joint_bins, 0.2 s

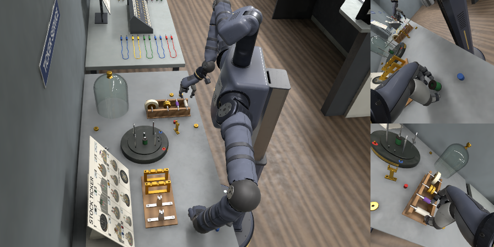R joints -27 105 -49 137 -40 -39 122, 247 -352 110, 0 0 -100, 98 19 0, 23, tips 15 21 124, 15 73 125, 7 44 74, -10 40 66, -21 39 59. L joints 40 95 -114 110 151 -25 -141, 136 388 28, 0 0 -100, -8 100 0, 24, tips 15 -20 124, 15 -74 125, 6 -44 74, -10 -41 66, -21 -39 60. Torso joints 830. Base. Camera 251 1100 1311, -1 -72 -70, -99 -7 8

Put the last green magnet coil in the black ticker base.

128 128 128 128 129 128 128 61 128 128 128 128 128 128 128 128 128 128 128 128 128 128 128 128 128 128 128 128 128 128 43 128 122 127 128 134 128 128 128 128 128 128 128 128 128 128 128 128 128 128
